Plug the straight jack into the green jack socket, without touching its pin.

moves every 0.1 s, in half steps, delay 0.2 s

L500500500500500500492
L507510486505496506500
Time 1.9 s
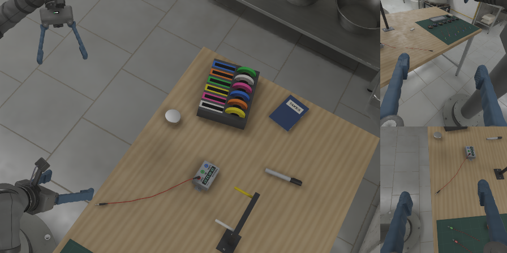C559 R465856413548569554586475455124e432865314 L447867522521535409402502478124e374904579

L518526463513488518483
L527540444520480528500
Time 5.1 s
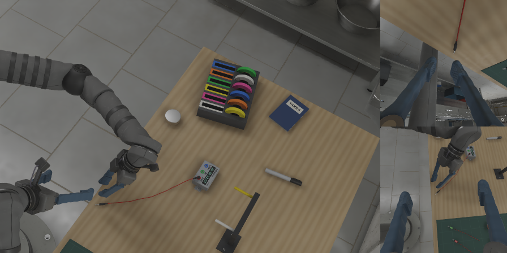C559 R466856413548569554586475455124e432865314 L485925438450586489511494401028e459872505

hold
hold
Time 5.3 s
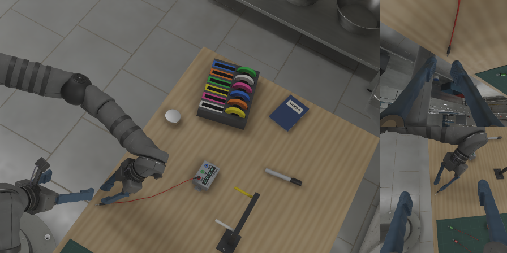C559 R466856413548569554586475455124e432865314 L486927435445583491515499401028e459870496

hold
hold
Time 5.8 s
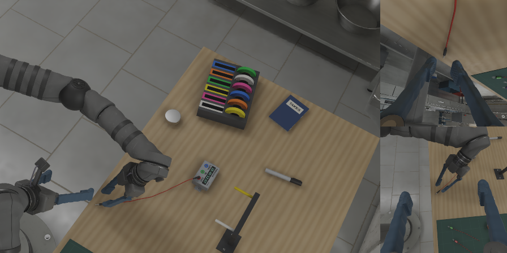C559 R465856413548569554586475455124e432865313 L487927434445583491517500401028e459870494

L495562498
L498550501
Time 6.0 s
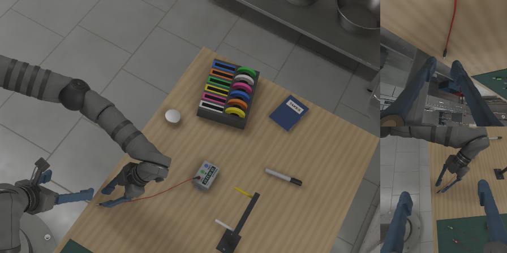C559 R465856413548569554586475455124e432865313 L486931434445583491517500401023e459872494

L498530501
hold
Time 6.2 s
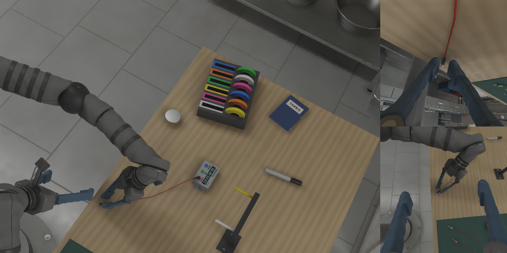C559 R466856413548569554586475455124e432865313 L486936434444583490517500402016e458875493

hold
L500508500500500500492
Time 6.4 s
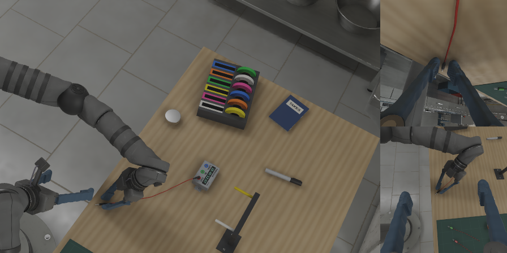C559 R465856413548569554586475455124e432865314 L486937434445583490518500402016e458875493

L500508500500500500492
L500508500500500500492
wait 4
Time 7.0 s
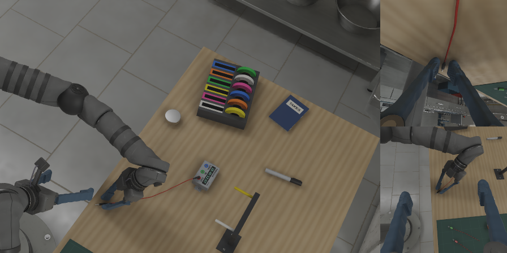C559 R465856413548569554586475455124e432865314 L486937434445583490518500402016e458875493

L500506500500500500493
hold
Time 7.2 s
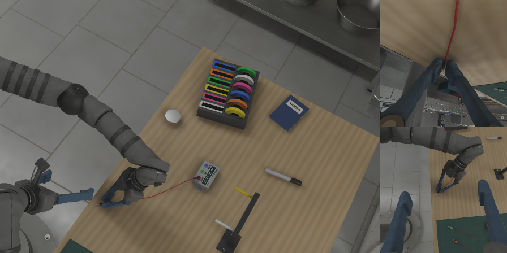C559 R465856413548569554586475455124e432865313 L486937434445583490518500402007e458875493

hold
hold
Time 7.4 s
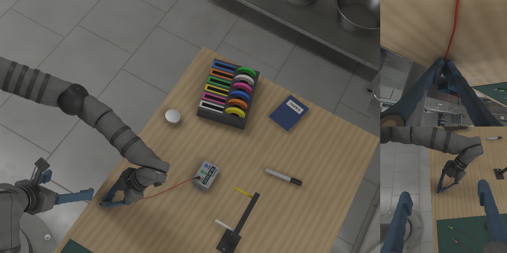C559 R465856413548569554586475455124e432865313 L486937434445583490517500402000e458875493

hold
L499492507500502496500
L499480518498504490500
L500474533496510482500e502510572
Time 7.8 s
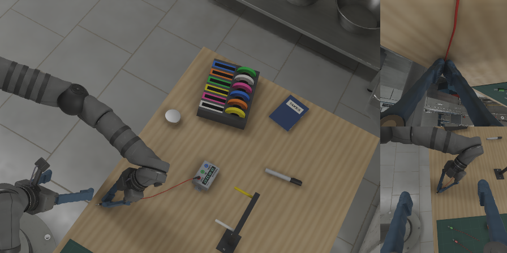C559 R465856413548569554586475455124e432865314 L486937434445583490517500402000e458875493

L500478544494514477500
L499486555493518470500
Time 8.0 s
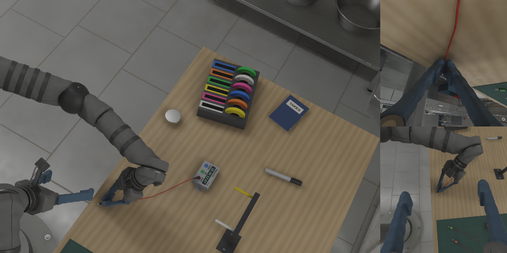C559 R466856413548569554586475455124e432865313 L486935436448585491516499401000e458876499

L500492562493520466500
L499494566491522462500
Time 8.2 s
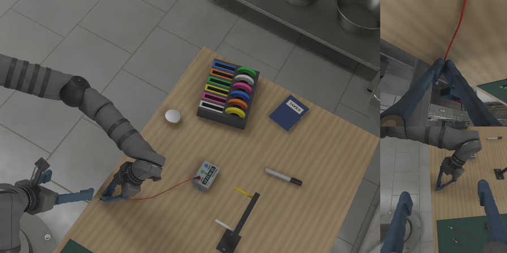C559 R466856413548569554586475455124e432865313 L486934439454588491511496401000e458877507

L499496566491522460500
L499496566491522460500
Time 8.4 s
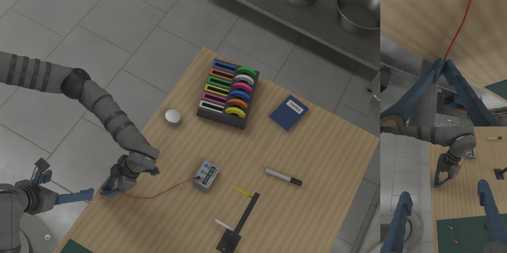C559 R465856413548569554586475455124e432865313 L486933445463593492505493400000e456879516

L499498566491522460500e469500606
L500502562491522462500
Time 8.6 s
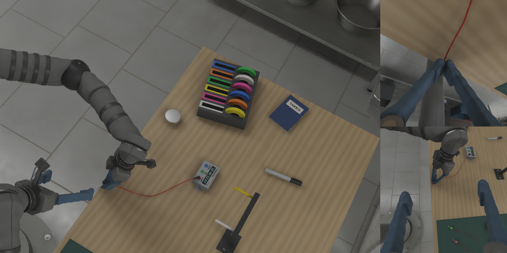C559 R466856413548569554586475455124e432865313 L486933450474596491498491400000e454880526

L500506557493522461500
L500510553491524462500
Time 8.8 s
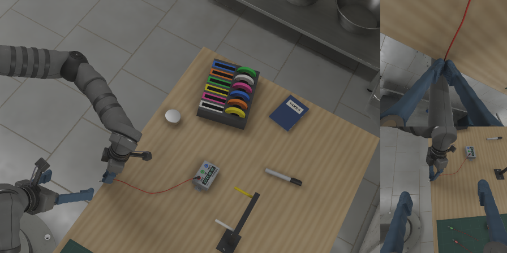C559 R465856413548569554586475455124e432865313 L486933456485598490490489401000e451880534

L501510550491524460500
L501512550491522460500
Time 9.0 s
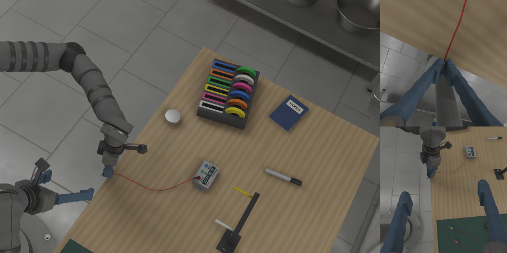C559 R465856413548569554586475455124e432865313 L486933461496599489482488402000e448881542

L503514549491522460500
L503520545492522459500
